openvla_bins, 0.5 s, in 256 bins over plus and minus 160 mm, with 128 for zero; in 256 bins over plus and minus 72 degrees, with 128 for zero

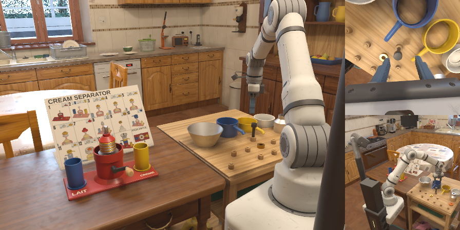R 365 -30 1304, 2 94 33, 25 -33 91, 53. Base. Camera 582, -3 -94 -33

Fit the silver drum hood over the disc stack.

214 122 172 128 127 128 123 128 128 128
